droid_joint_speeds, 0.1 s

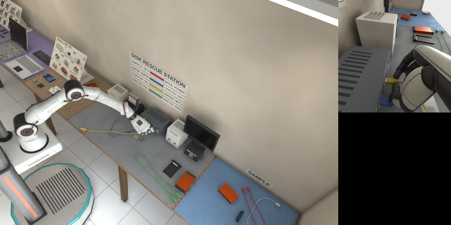R joints 16 54 84 107 -35 -15, 785 -314 34, 49 -3 -87, -4 -100 1, 0, tips 21 53 154, 26 83 157, 9 64 89, -14 61 79, -31 59 72. Torso joints 564. Base. Camera -62 -1170 1550, 53 43 -73, 71 -69 11

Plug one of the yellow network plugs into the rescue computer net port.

[-0.01, 0.01, -0.03, 0.03, -0.01, -0.03, 1.00, 0.000, 0.000, 0.000, 0.000, 0.000, 0.000, 0.000, 0.000, 0.000, 0.000, 0.000, 0.000, 0.000, 0.000, 0.000, 0.000, 0.000, 0.000, 0.00]
